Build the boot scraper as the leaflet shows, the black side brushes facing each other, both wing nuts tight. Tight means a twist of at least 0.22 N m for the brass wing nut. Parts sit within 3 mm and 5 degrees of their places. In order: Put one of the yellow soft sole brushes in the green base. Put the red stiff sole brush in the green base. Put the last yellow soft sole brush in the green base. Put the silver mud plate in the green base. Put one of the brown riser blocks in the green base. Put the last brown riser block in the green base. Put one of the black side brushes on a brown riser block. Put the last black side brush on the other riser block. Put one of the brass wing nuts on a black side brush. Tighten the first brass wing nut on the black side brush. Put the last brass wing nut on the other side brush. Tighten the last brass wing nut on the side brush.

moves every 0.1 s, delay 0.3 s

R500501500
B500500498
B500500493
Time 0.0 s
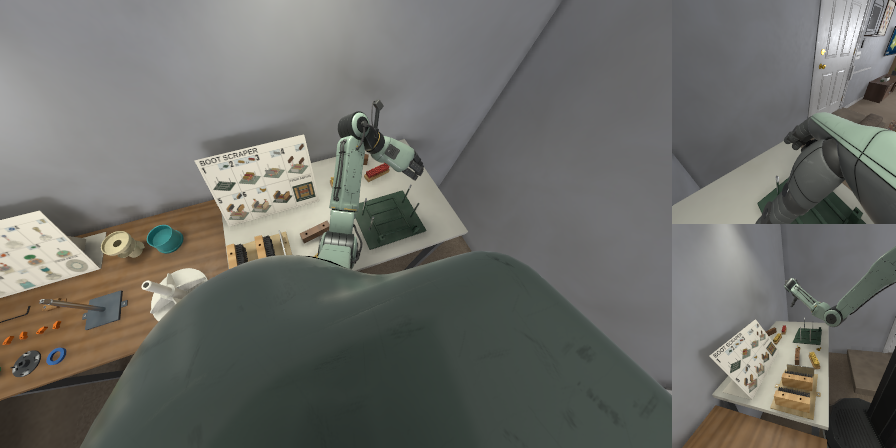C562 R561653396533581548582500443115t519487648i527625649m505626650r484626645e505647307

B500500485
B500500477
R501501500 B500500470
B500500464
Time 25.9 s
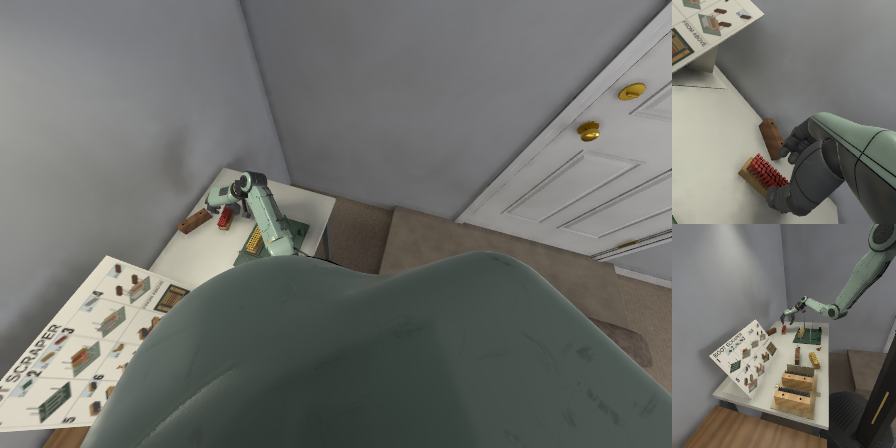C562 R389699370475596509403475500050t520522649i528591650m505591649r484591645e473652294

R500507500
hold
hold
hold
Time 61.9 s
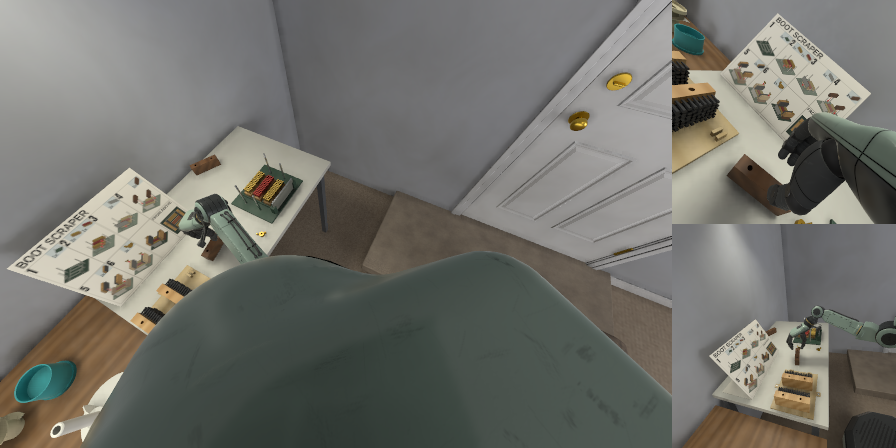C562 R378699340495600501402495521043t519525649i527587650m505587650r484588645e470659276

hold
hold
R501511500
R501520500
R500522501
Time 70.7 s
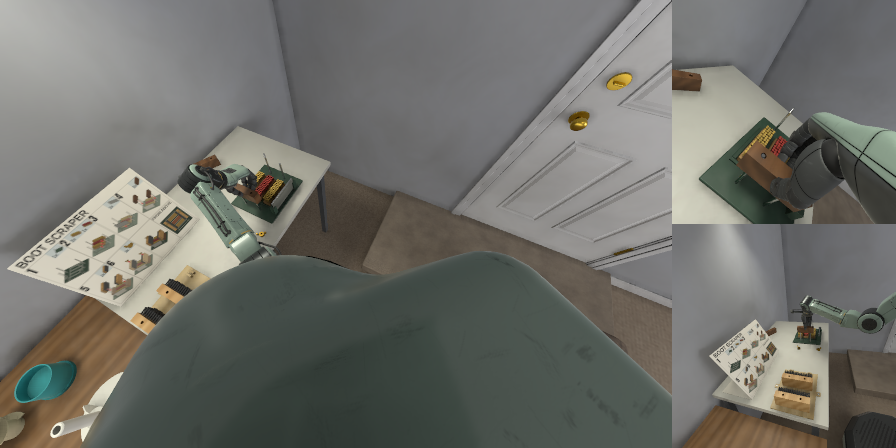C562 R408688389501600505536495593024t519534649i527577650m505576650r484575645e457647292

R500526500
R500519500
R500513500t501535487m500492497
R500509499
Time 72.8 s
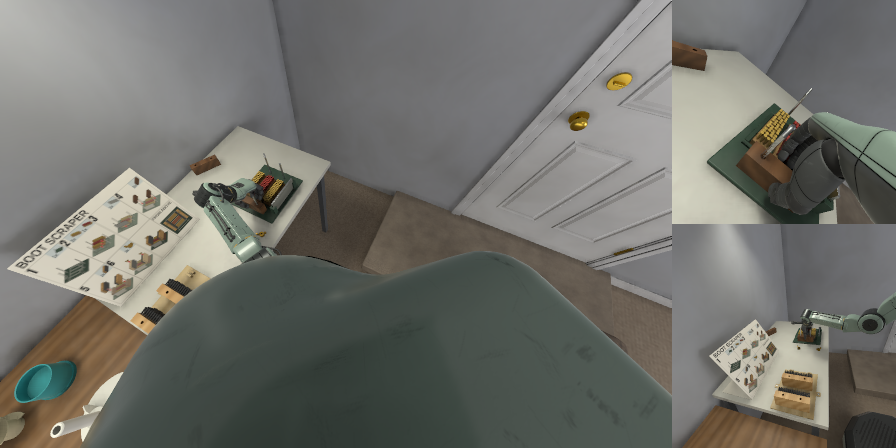C562 R408709389501600505536495593037t519527648i527584650m505582650r484583646e457647292

R500456500499500500500t500501500
R500449500
R500447500
R499447500499498500500
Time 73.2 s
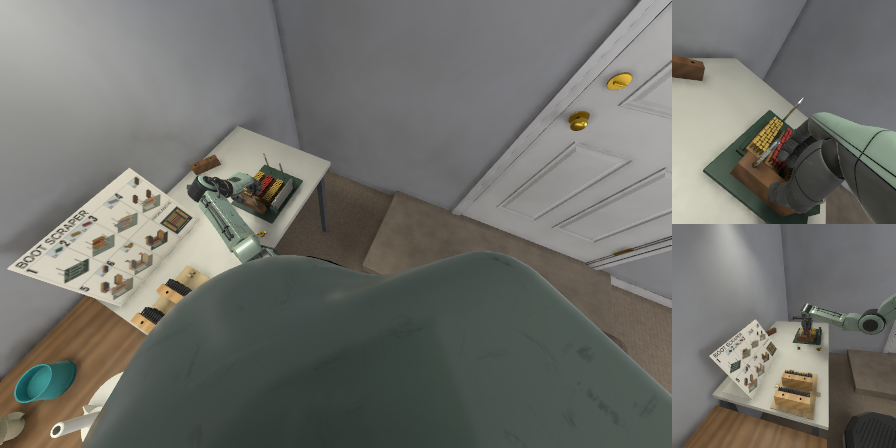C562 R408697388501600505536495593036t519528649i527583650m505584650r483584646e458647291

R497447499499495500500
R494462497499490500500
R491485495499484500500
R489506493499482500500
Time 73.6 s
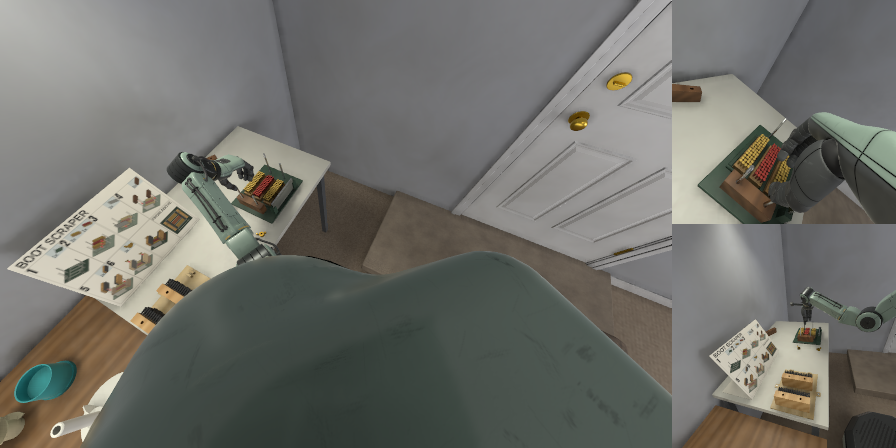C562 R407673388500600505534495594036t519529649i528583650m506584650r484584646e456645294

R488517493499482501500
R485517491499481502500
R482510489499481503500
R479506487498482504500
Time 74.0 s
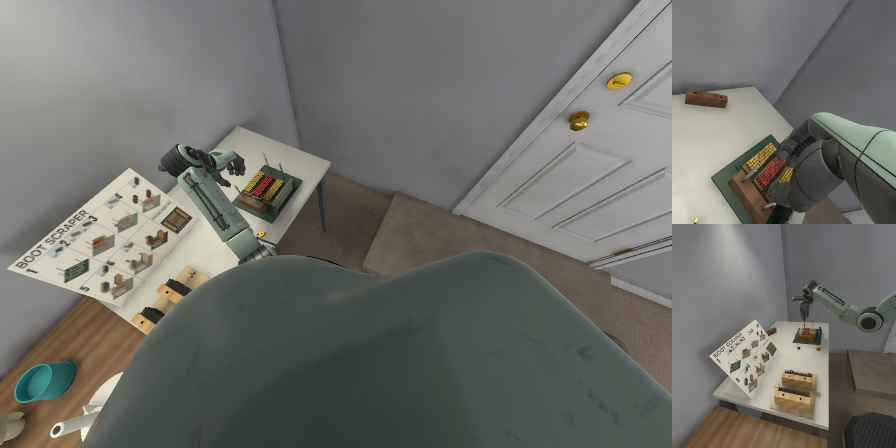C562 R403668386499600504511496599036t519529649i528584650m506584650r484584646e456646294

R476504485498483504500
R477506486499485504500
R482509489499488503500
R488510493499491502500
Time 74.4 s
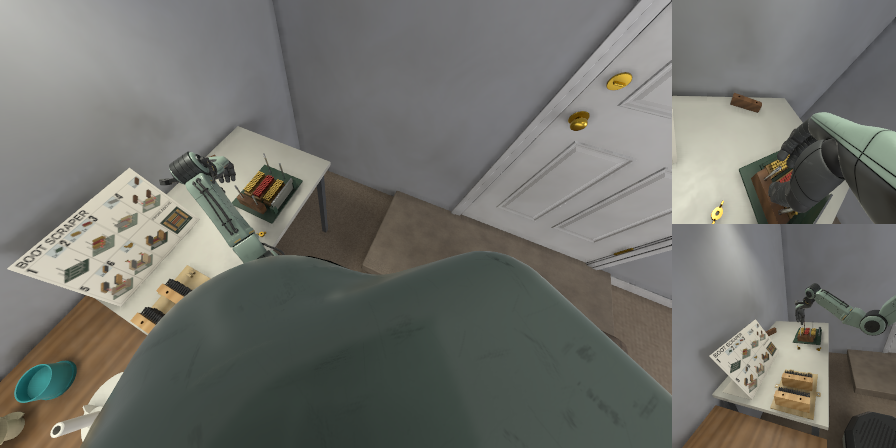C562 R394672380495600501483499598036t519529649i528584650m506584650r484584646e460649291

R493508496500494502500
R497505498
R499502499500499501500
hold
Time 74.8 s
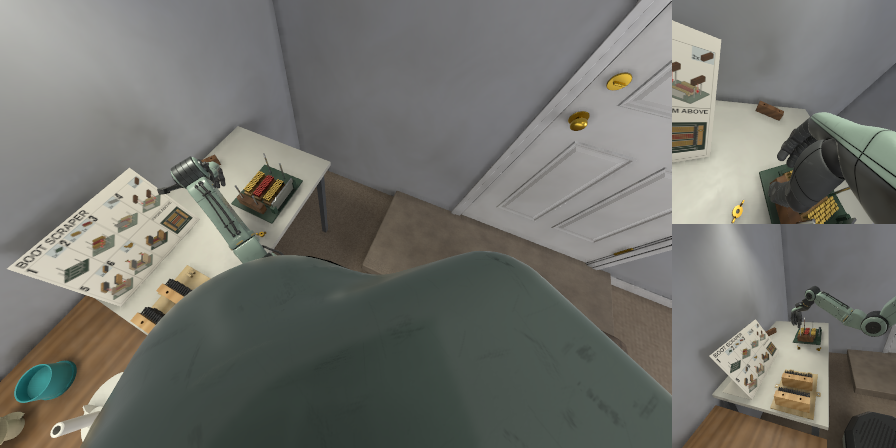C562 R387676376492600498466499594036t519529649i528584650m506584650r484584646e460650289

hold
hold
B506500500
B515500500
B525500500
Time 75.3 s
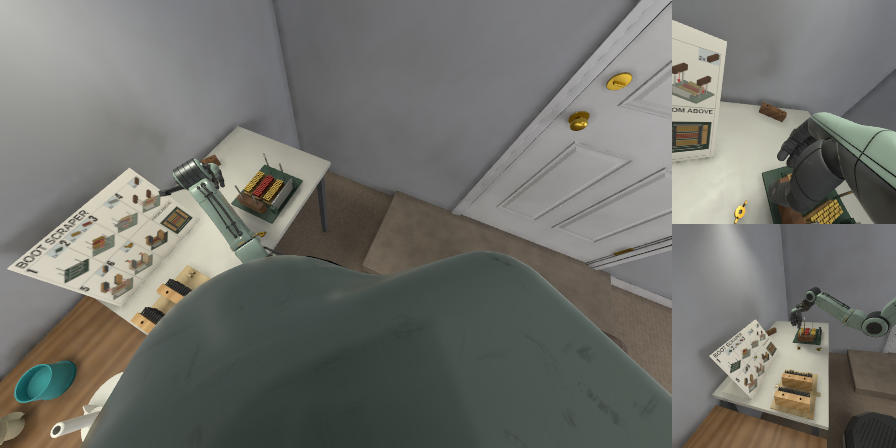C562 R387676375491600498464498593036t519529649i528584650m506584650r484584646e461650289

B533500499
B541500499
B548500499
B553500500
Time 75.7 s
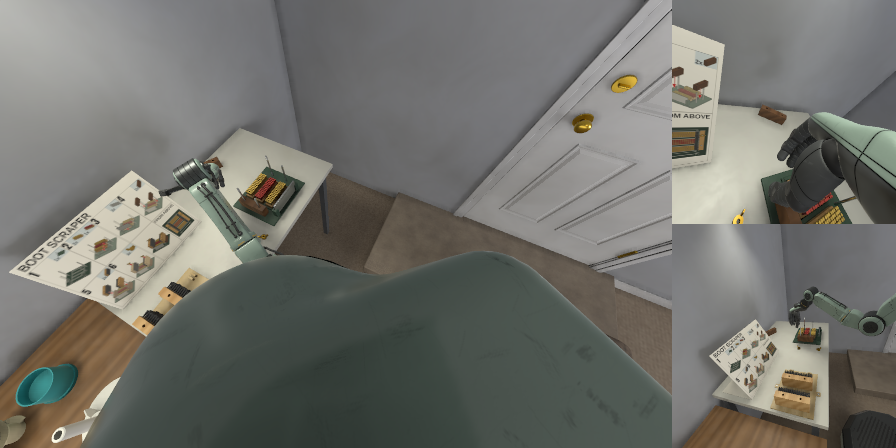C562 R386676376490600499465498593036t519529649i528584650m506584650r484584646e460650290

B556500501
B558500501
B558500501
B556500501
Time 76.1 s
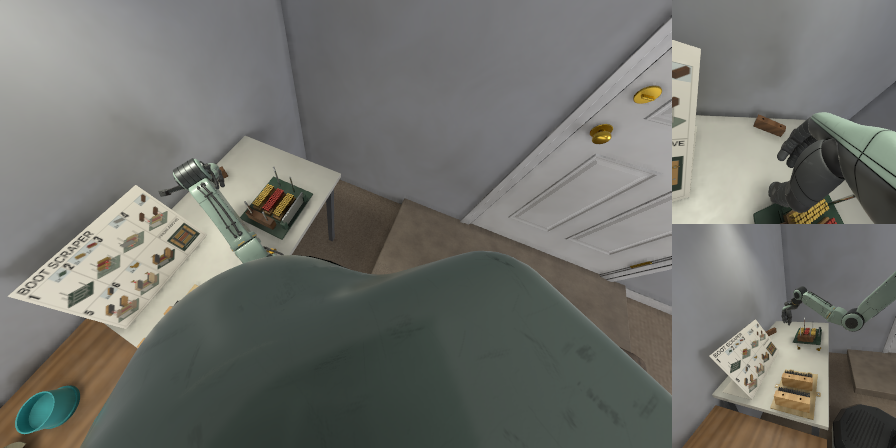C562 R387676375490600498465498593036t519529649i528584650m506584650r484584646e460650289

B552500501
B548500501
B541500501
B533500501
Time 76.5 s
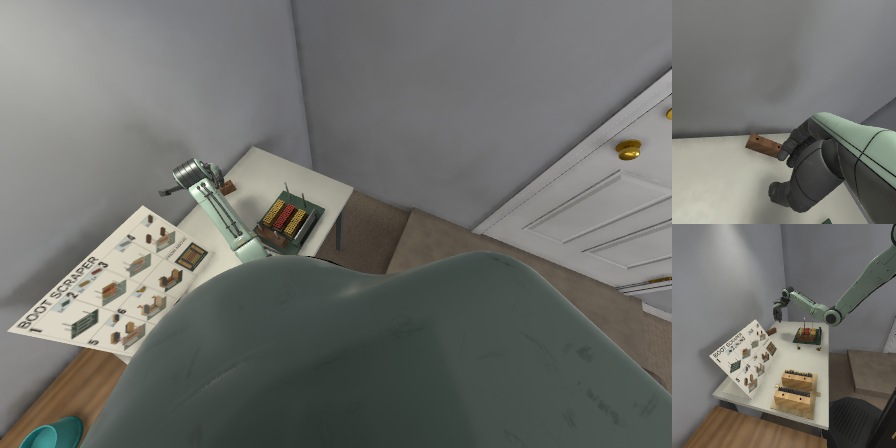C562 R387676375491600498465498593036t519529649i528584650m506584650r484584646e461650288

B525500500
B515500500
hold
hold
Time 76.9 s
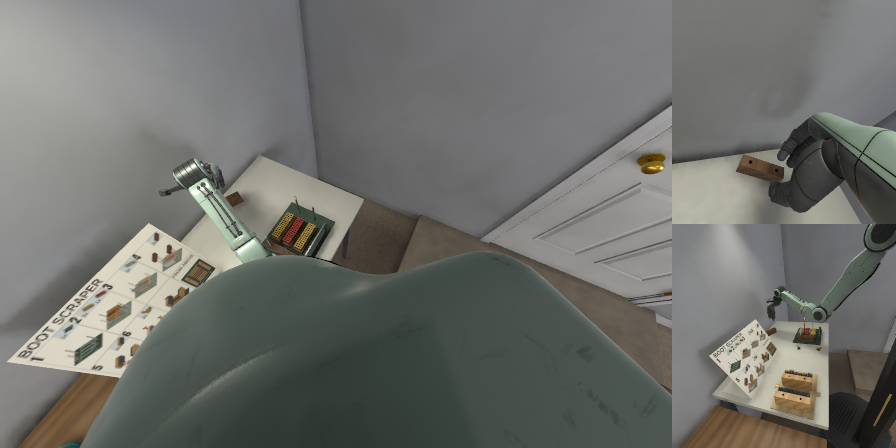C562 R387677375491600498465499593036t519529649i528584650m506584650r484584646e461650288

R501499498
hold
hold
hold
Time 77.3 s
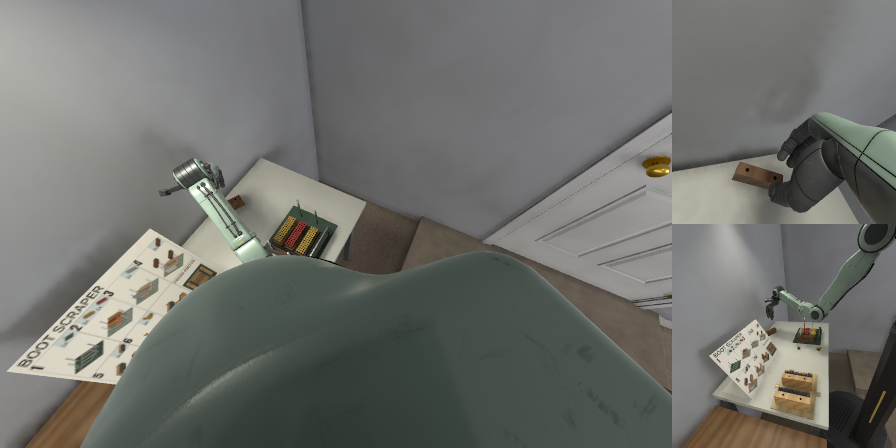C562 R387676375491600498465498593036t519529649i528584650m506584650r484584646e461650289

hold
hold
R499508504500497501500t500498500i500502500m500501500r500502500
R496518509500493501500t500496500i500504500m500504500r500504500
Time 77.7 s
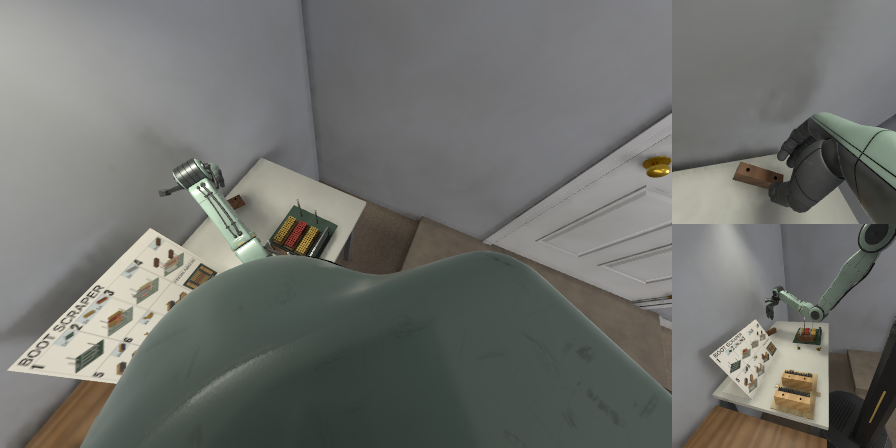C562 R387676375491600498465498593036t519529649i528584650m506584650r484584646e461650288

R494528514500489502500
R493535518501487503500
R493535518501486503500
R494530516501487503500
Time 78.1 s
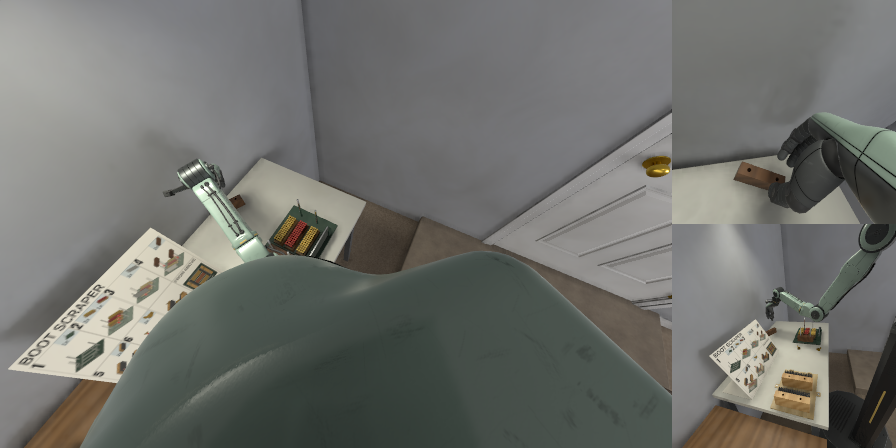C562 R386680377490599497460498591039t519527649i528585650m506585650r483586646e461650290

R495525512501491503500
R497522508501494502500
R499515504
R500510501
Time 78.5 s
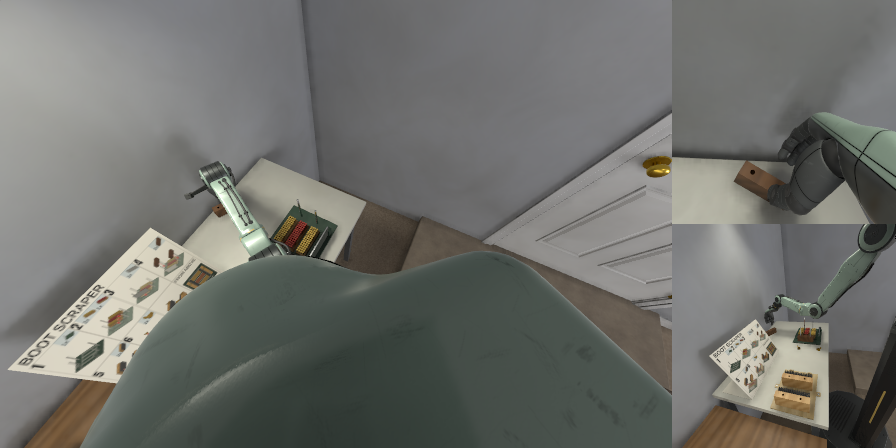C562 R382694384487599495442496581043t519525649i528587650m506588650r483588646e462647296

R500506500
hold
hold
hold
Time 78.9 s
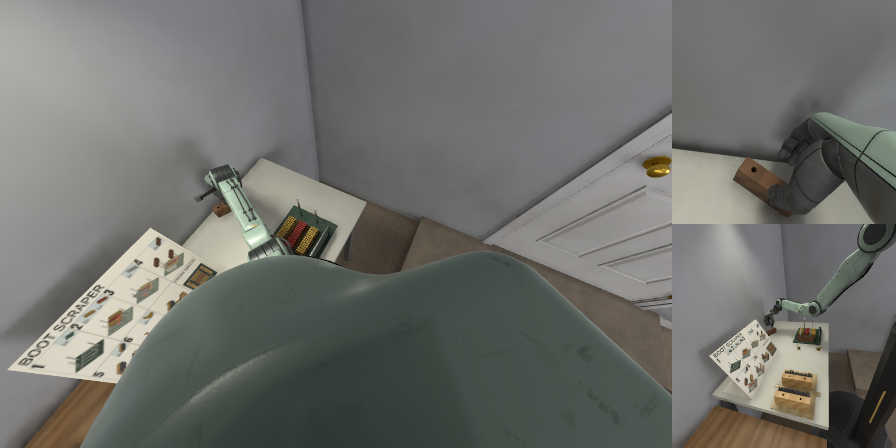C562 R381700386486599495437495578043t519525649i528587650m506588650r483588646e462645298

R500511501
R500521501
R500523501
R500520502t500503500i500496500m500498500r500498500
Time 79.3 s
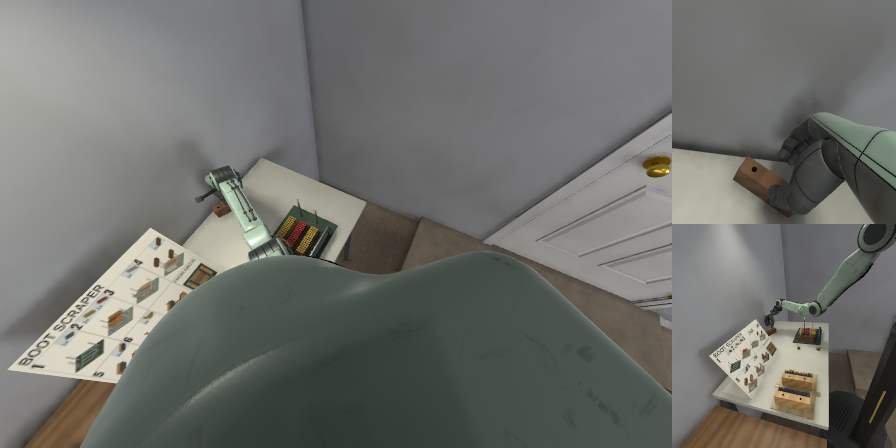C562 R381701387486599496438494578043t519525649i528587650m506588650r483588646e462645298

R500515501t500506500i500493500m500495500r500495500
R500511500i500493500m500495500r500495500
R500506500t500505500i500493500m500495500r500495500
Rt500504500i500493500m500495500r500495500
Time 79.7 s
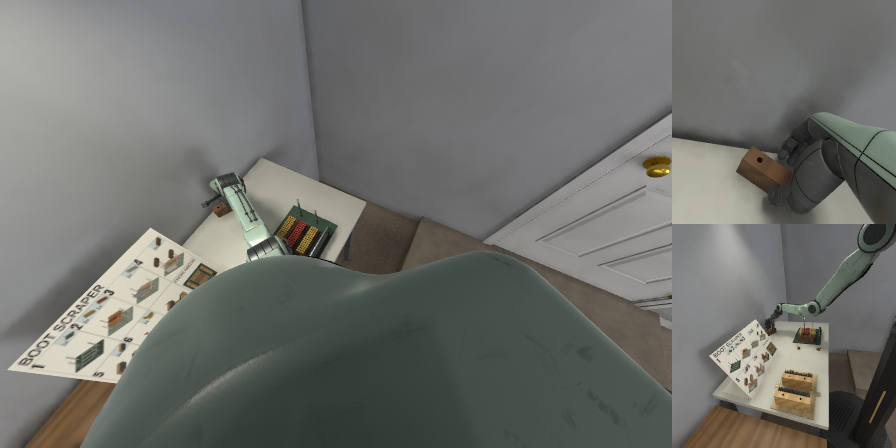C562 R381710387486599495438495578042t519526649i528587650m506587650r483588646e461644299

Rt500504500i500498499m500495500r500495500
Rt500499500m500495500r500495500
Rm500495500r500495500
R500502500500499500500t501507498i499495499m500498499r500494500
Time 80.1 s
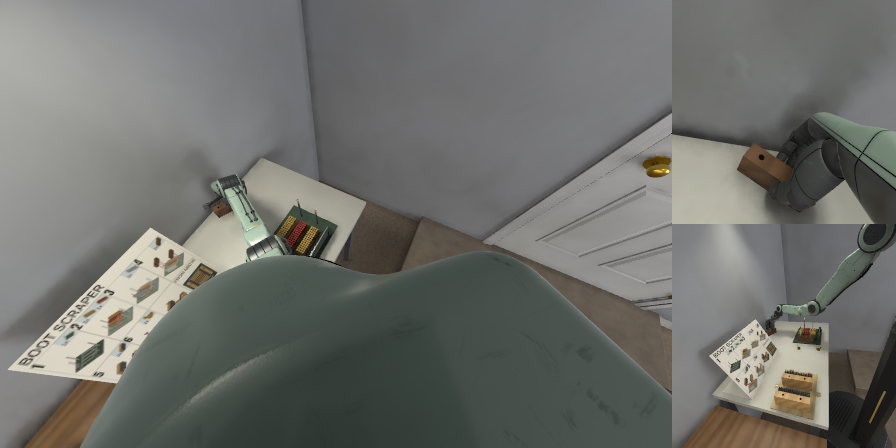C562 R381712387486599495438495578028t519531649i528578651m506580650r484580646e461644300

Rt502522494i499488497m500496498
Rt503534489i499482495m500493497r501495498
Rt504536487i500480493m500492496r501494498
Rt503535487m500491496
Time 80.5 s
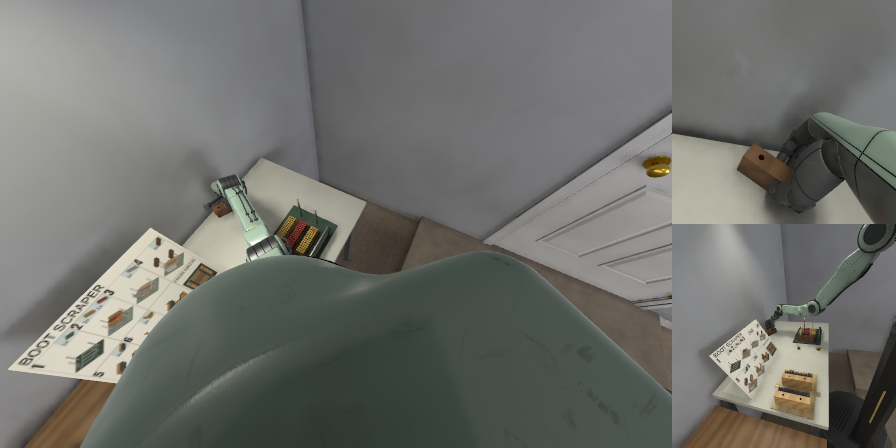C562 R381713387486599495437495578026t519531649i527577650m506576650r483574646e461644300

hold
hold
R502491500500501500500
R506480499500502499500
R514474497500505499500
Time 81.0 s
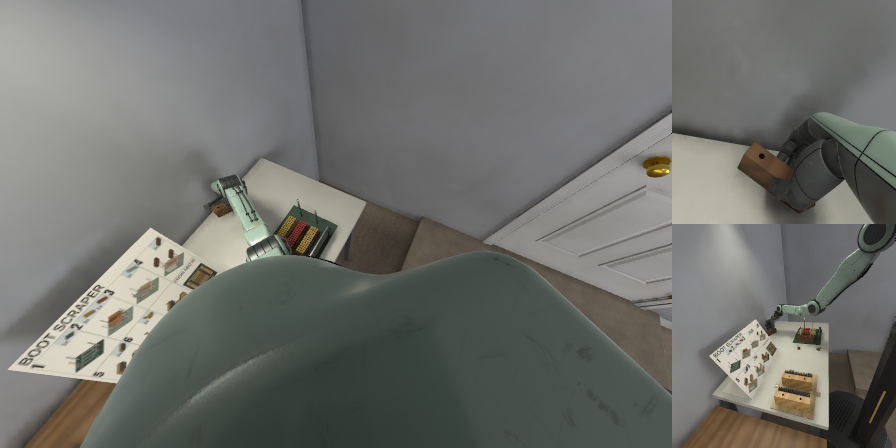C562 R381713387486599495437495577024t520534648i528577650m505576649r484574646e461644300

R523473494500507500500
R529473493500509500500
R533471492500511499500
R537469491499512499500
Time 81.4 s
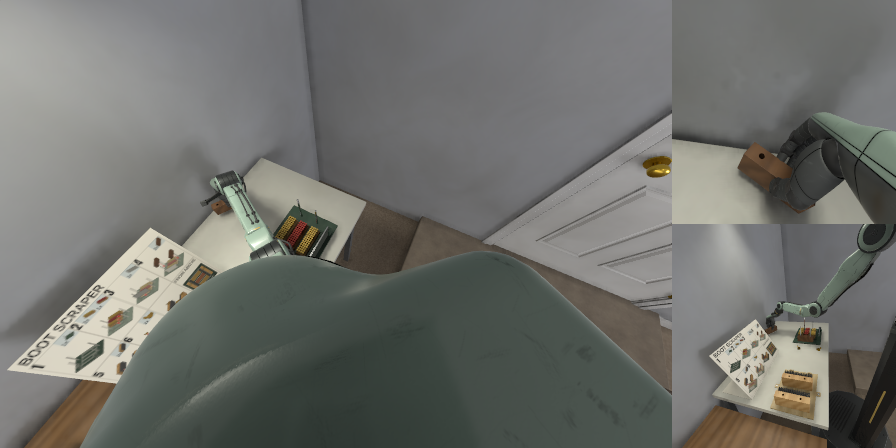C562 R385705386486599496440495580024t520534648i528577650m505576649r484573646e464647296

R540469491499512499500
R542469491500513498500
R544471490500514498500
R546474490499515499500
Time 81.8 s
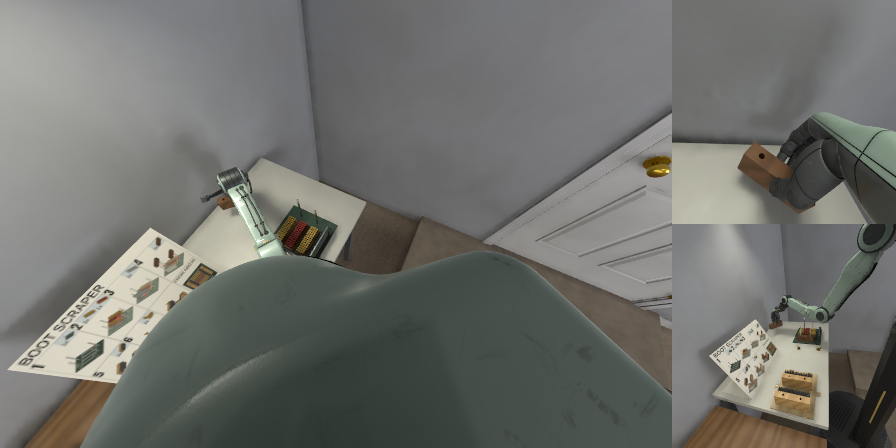C562 R399692383486599499454494589024t520534648i528577650m505576649r484573646e471654288

R547477491499516499500t501535487r500494498
R548479491499516499500
R550483491499516499500
R552487492500517500500
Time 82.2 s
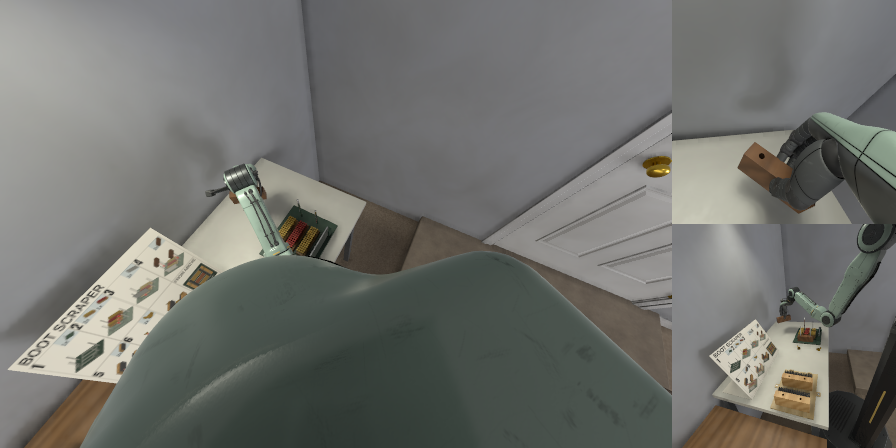C562 R419678379487599502474494596024t520534648i528577650m505576649r484573646e478659281

R553492492500518500500
R553497493500518499500
R551501494500518500500
R548504494500516500500
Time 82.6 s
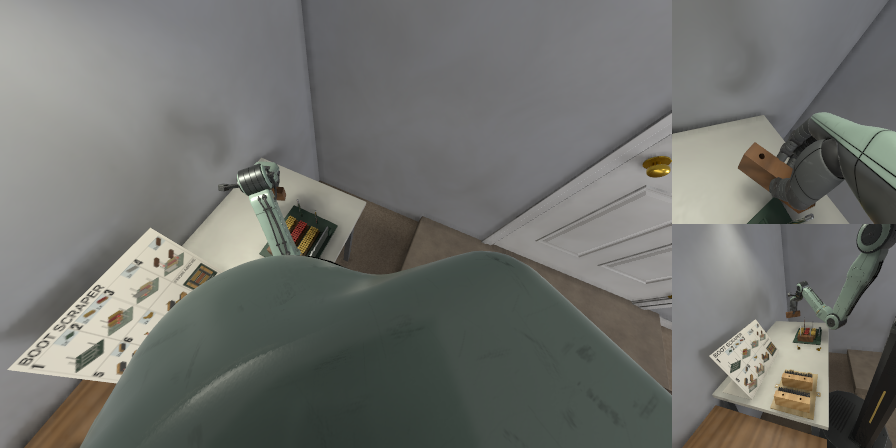C562 R441670375487599506499494600024t520534648i528577650m505576649r483573646e484662275

R540505495499514500500
R531506497499511500500
R520506498500507499500
R511506499500504499500
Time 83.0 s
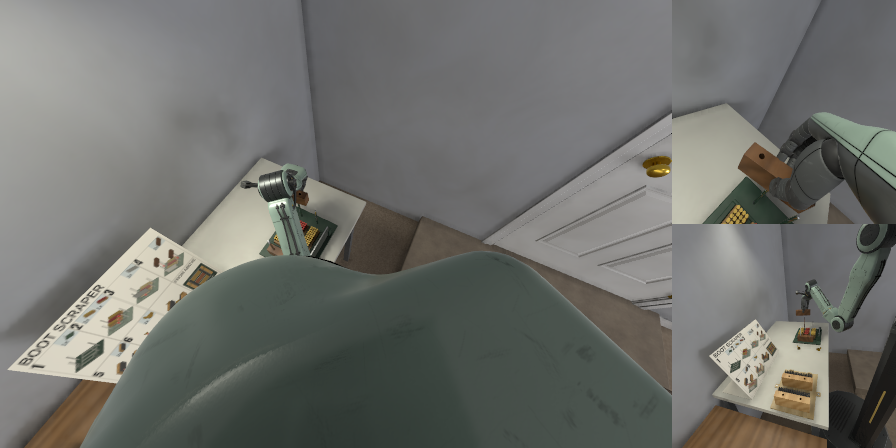C562 R464670373488599509525494597024t520534648i528577650m505576649r483573646e490664269

R504505500t500535487m501492497r501493497
R501505500
R500505500
R500504500
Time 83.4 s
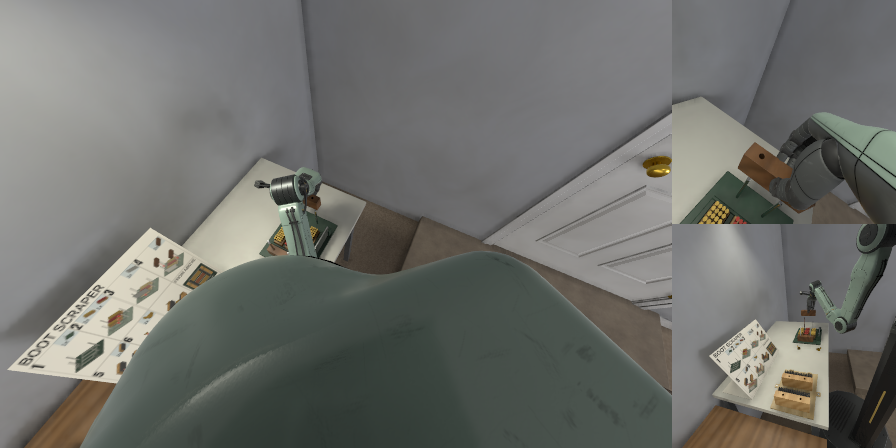C562 R473672372489599510537495593024t520534648i528577650m505576649r483573646e492665266

hold
hold
R501504500500500501500
R502508500500499502500
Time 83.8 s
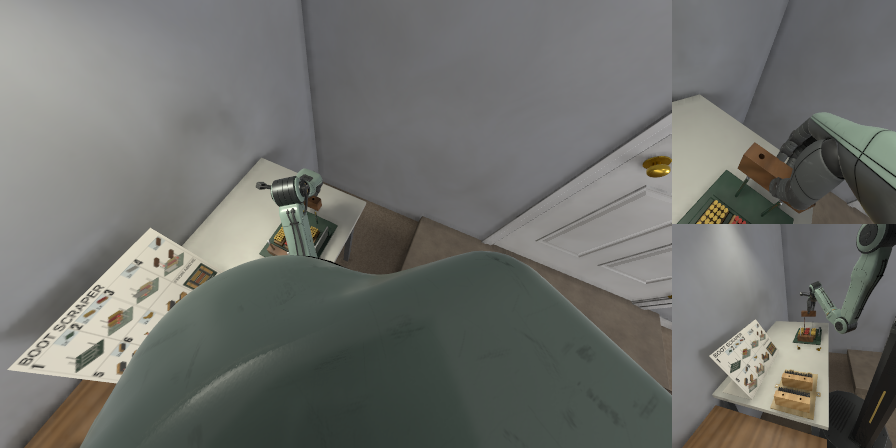C562 R474674372489599510537495593024t520534649i528577650m506576649r484573645e493665265

R502509499
R500508499
R499507500
R499506501
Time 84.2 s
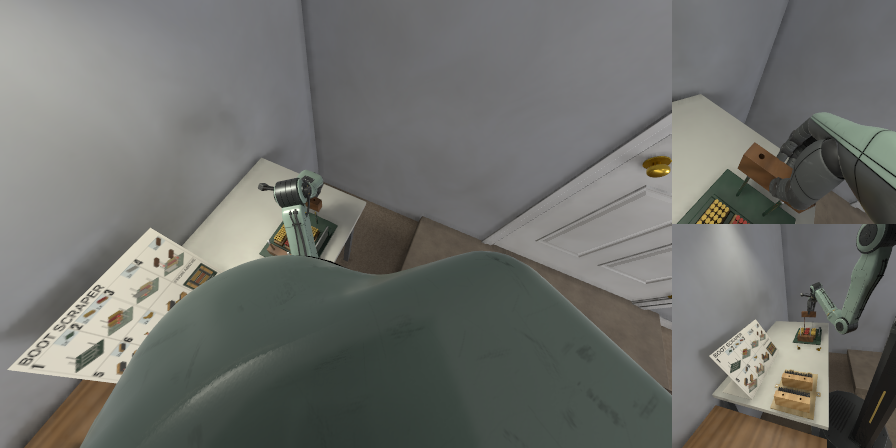C562 R474676372487599510536495593024t520534649i528577650m506576649r484573645e493665264

R499504501
R500502500500500501500
hold
hold
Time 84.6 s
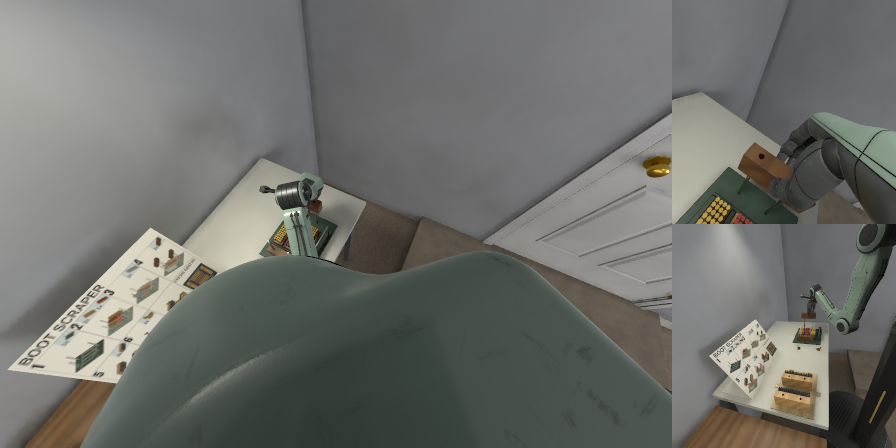C562 R474678372487599510536495593024t520534649i528577650m506576649r484573645e494666263

R499504500
R499508500499499500500t499535487r501494498
R500509499
R500509499500500500500
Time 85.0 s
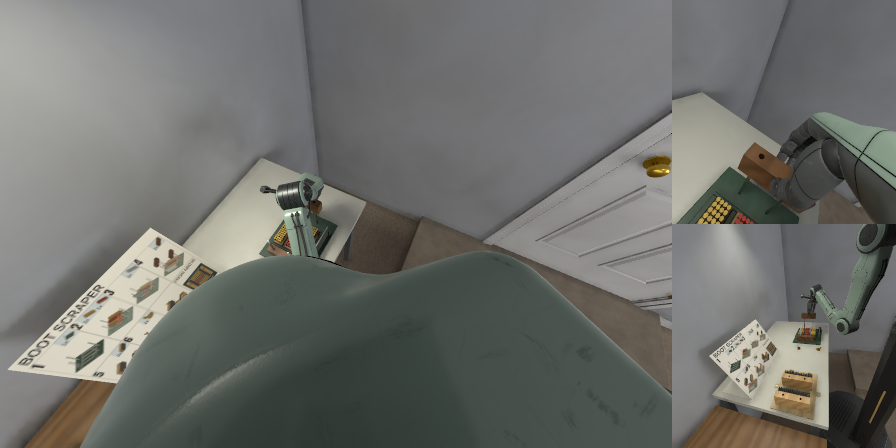C562 R474679372486599510536496593024t520534649i528577650m506576649r484573645e494666263

R500508499
R500506500
R499505500
R499505500
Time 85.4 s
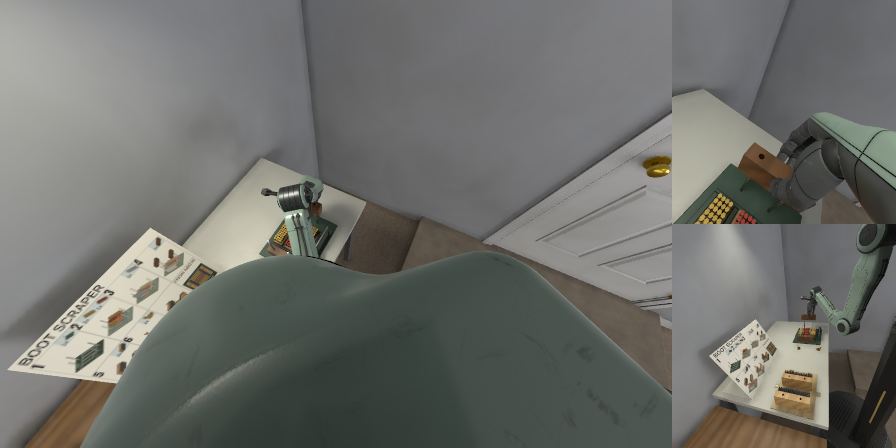C562 R474682372487599509535496593024t519534648i528577650m506576649r484574646e494666262

hold
hold
R499500500
R499497500
R499495500
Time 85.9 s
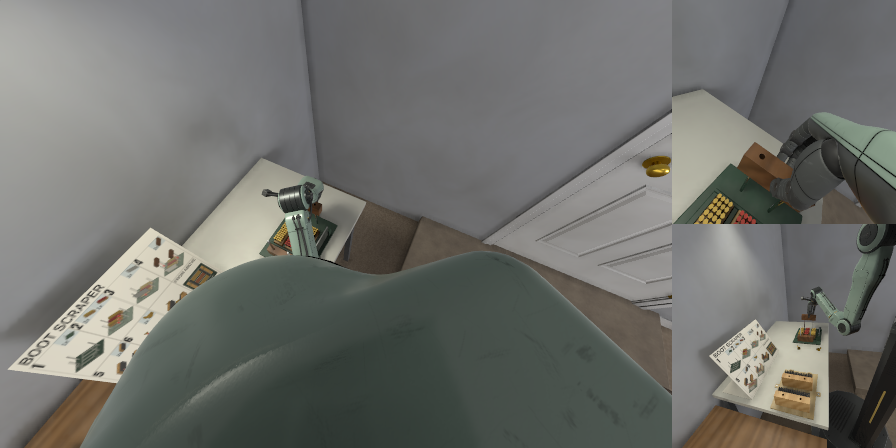C562 R474683372486599510536496593024t519534648i528577650m506576649r484574646e494666261

R500494500
R500495500
R500497500
R500499500
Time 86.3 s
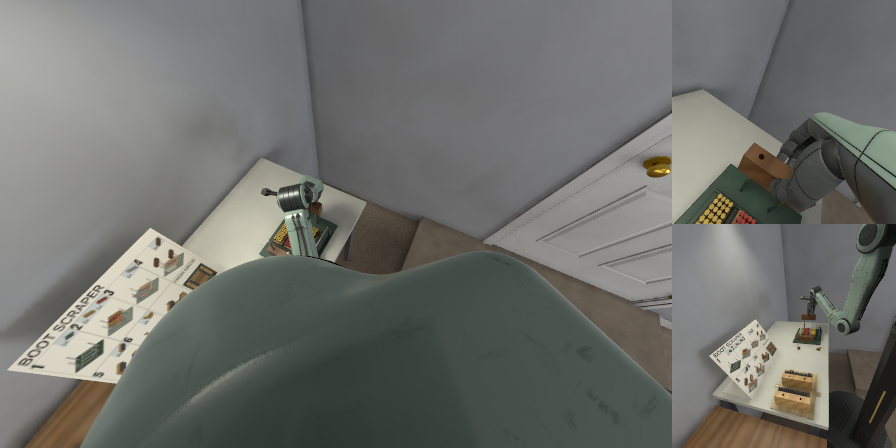C562 R474681372486599509536496593024t519534648i528577650m506576649r484574646e494666261

hold
hold
R500503499500501500500
R500506500499502499500
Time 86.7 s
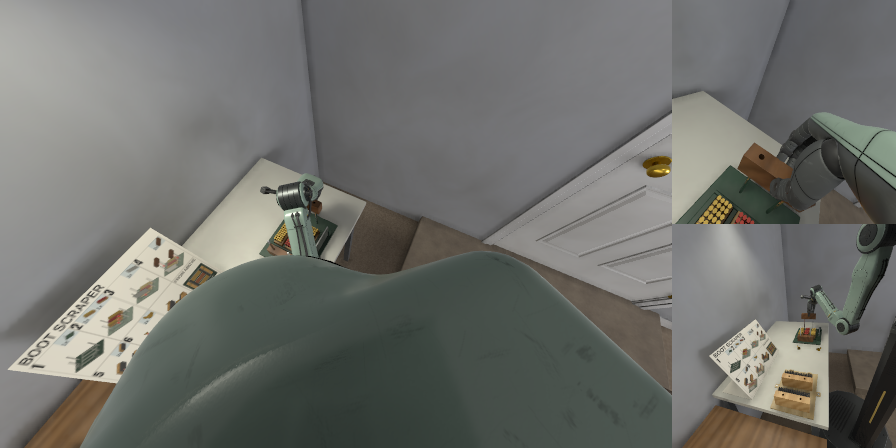C562 R474680372487599509535496593024t519534648i528577650m506576649r484574646e494666263

R500507500
R500507500
R500507500i499481494r500492497
R500506499
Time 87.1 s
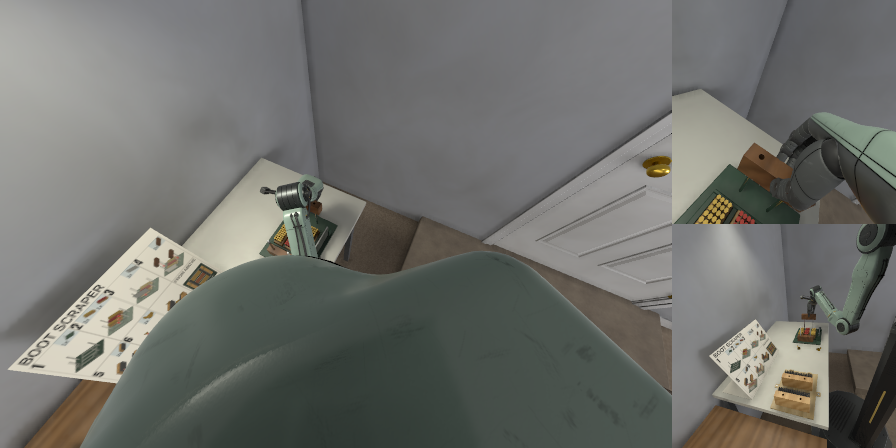C562 R474681372487599509537497593024t519534648i528577650m506576649r484574646e494666263

R500504499
R500502500
hold
hold
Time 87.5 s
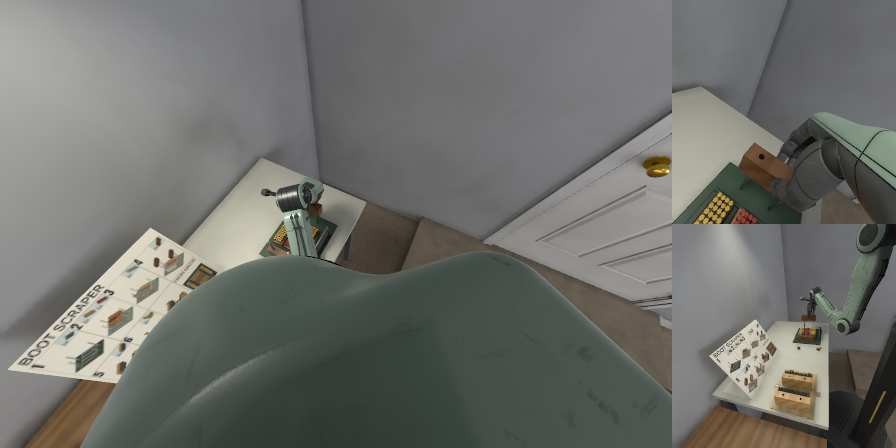C562 R474684372488599508537497593024t519534648i527577650m506576649r483574646e494666262

R500511500
R500522500
R500529500
R500532500501501500500
R500534500
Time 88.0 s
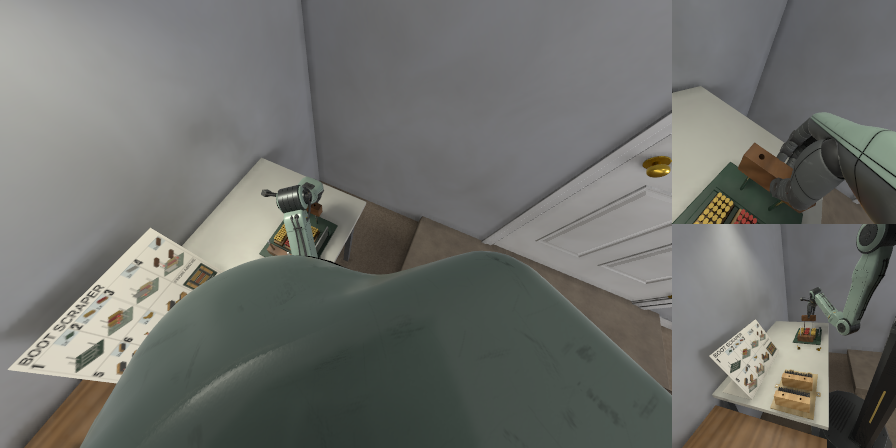C562 R474686372488599508537497593024t519534648i527577650m506576649r483574646e494666261

R500532500
R500526500
R500520500
R500514500500500501500
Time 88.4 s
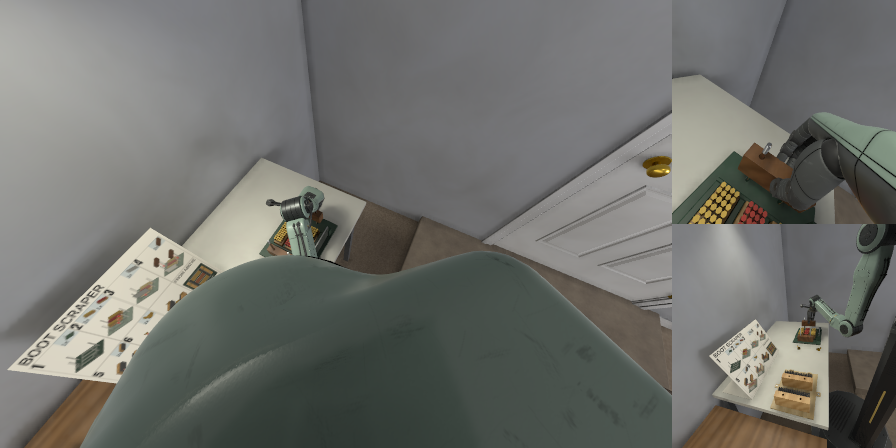C562 R474699372488599509538496593024t519534648i527577650m506576649r483574646e495667257

R500509500
R500505500
hold
hold
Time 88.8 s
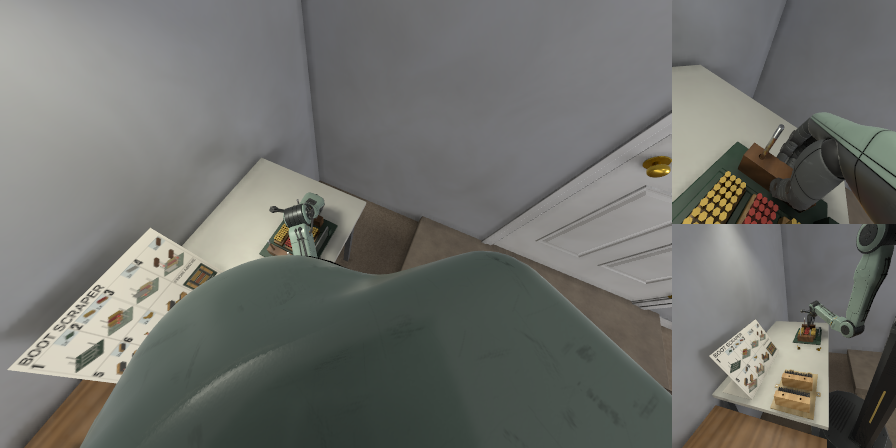C562 R474709372487599509538497593024t519534648i527577650m506576649r483573646e496667255

R500500500t499518495i500490497m500496499r501496499
Rt500499500i500499500m500499500r500499500
Ri500501500m500501500r500501500
R500500500
Rt500501500i500501500m500502500r500501500
